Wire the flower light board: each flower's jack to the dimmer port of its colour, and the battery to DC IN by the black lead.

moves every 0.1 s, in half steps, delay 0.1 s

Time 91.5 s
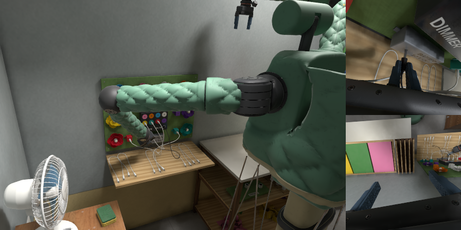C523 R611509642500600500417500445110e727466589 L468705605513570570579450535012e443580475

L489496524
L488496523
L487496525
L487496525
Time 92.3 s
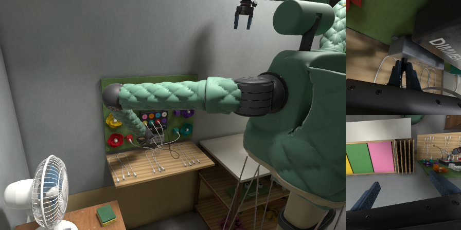C523 R611509643500600500417500445110e726466589 L466705610514570570579449535012e444579480

hold
L497496505
L502496496
hold
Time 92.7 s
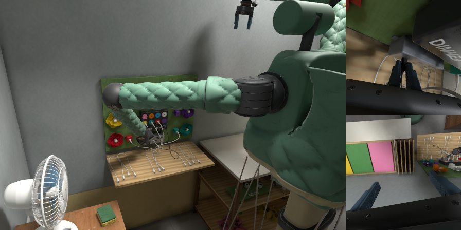C523 R611509642500600500417500445110e726466589 L466705610514570570579450535012e444579481

L502496496
hold
hold
L502496496
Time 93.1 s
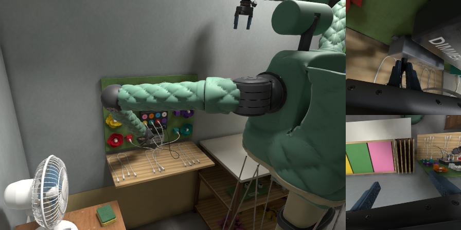C523 R611509643500600500417500445110e727466589 L466705610513570571579450535012e444580479

hold
hold
L502496496500500500510
hold
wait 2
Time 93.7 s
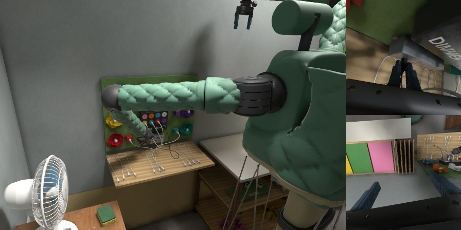C523 R611509643500600500417500445110e727466589 L467705610513570571579450535012e444580479

hold
hold
L503496495
L507494483
